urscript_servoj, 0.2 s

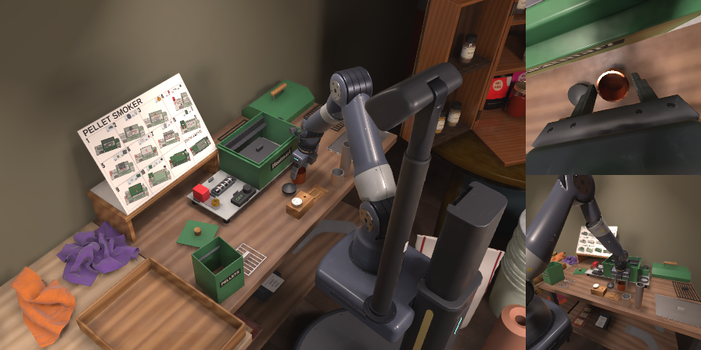R joints 22 46 93 12 31 -39, 513 -162 47, 21 3 -98, 13 -99 0, 66. Torso joints 507. Base. Camera -396 919 1278, 53 -52 -66, -71 -71 -1
servoj([0.3925, 0.7984, 1.6216, 0.2035, 0.5440, -0.6835])
rq_move(103)
set_torso([0.507])
set_base([0.000, 0.000, 0.0000])

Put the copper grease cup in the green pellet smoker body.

servoj([0.3925, 0.8023, 1.6230, 0.2055, 0.5373, -0.6862])
